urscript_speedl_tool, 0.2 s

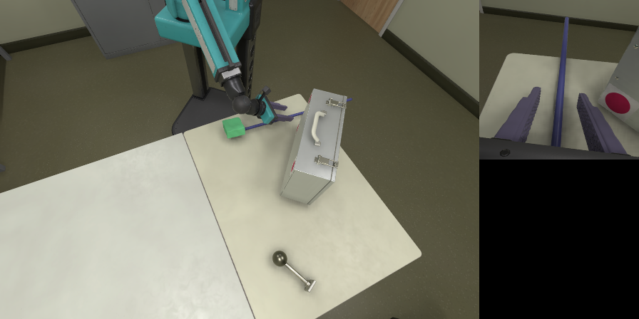R 236 791 667, 80 52 29, 33 0 -94, 56. Camera 825, 2 88 47, 100 -2 0

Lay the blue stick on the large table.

speedl(in_tool([-0.023, 0.002, -0.011, 0.00, -0.06, 0.00]), a=5)
rq_move(144)
